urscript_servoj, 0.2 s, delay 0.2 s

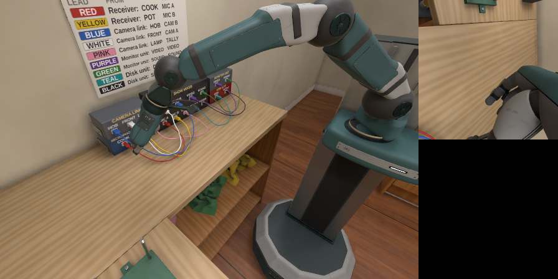R joints 40 46 65 35 -68, 593 -487 173, -17 -59 -79, 92 19 -34, 36, tips 15 11 124, 15 81 125, 6 44 74. Torso joints 650. Base. Camera 801 -35 540, -58 -53 -62, -67 74 0
servoj([0.7044, 0.8114, 1.1357, 0.6149, -1.1918])
rq_move(159)
set_thumb([0.015, 0.011, 0.124])
set_index([0.015, 0.081, 0.125])
set_middle([0.006, 0.044, 0.074])
set_torso([0.650])
set_base([0.000, 0.000, 0.0000])

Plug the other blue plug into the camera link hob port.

halt
